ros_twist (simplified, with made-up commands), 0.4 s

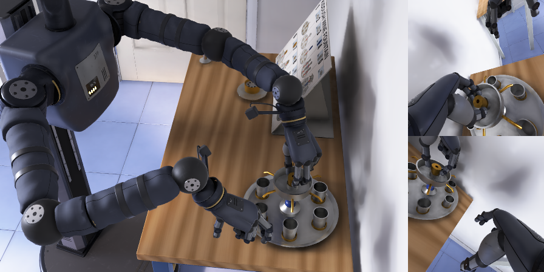R 640 -275 152, 0 -4 -100, 95 30 -1, 90, tips 15 -6 124, 23 99 126, 6 99 125, -10 40 66, -21 39 59. L 706 -47 136, 0 0 -100, -65 76 0, 23, tips 20 -26 124, 25 -67 127, 5 -61 125, -10 -43 56, -22 -42 51. Base. Camera 854 -927 1086, -30 67 -68, 93 37 -4

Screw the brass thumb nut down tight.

right_twist: {linear: {x: 0.000, y: 0.000, z: 0.000}, angular: {x: 0.00, y: 0.00, z: 0.00}}
right_gripper: {position: 0.090}
right_thumb: {thumb_x: 0.000, thumb_y: 0.000, thumb_z: 0.000}
right_index: {index_x: 0.000, index_y: 0.000, index_z: 0.000}
right_middle: {middle_x: 0.000, middle_y: 0.000, middle_z: 0.000}
right_ring: {ring_x: 0.000, ring_y: 0.000, ring_z: 0.000}
right_little: {little_x: 0.000, little_y: 0.000, little_z: 0.000}
left_twist: {linear: {x: -0.049, y: 0.086, z: 0.070}, angular: {x: -0.01, y: 0.01, z: 0.29}}
left_gripper: {position: 0.068}
left_thumb: {thumb_x: -0.012, thumb_y: 0.046, thumb_z: 0.003}
left_index: {index_x: -0.003, index_y: -0.050, index_z: -0.001}
left_middle: {middle_x: 0.003, middle_y: -0.068, middle_z: 0.001}
left_ring: {ring_x: 0.001, ring_y: 0.006, ring_z: 0.020}
left_little: {little_x: 0.002, little_y: 0.006, little_z: 0.013}
cmd_vel: {linear: {x: 0.000, y: 0.000}, angular: {z: -0.002}}
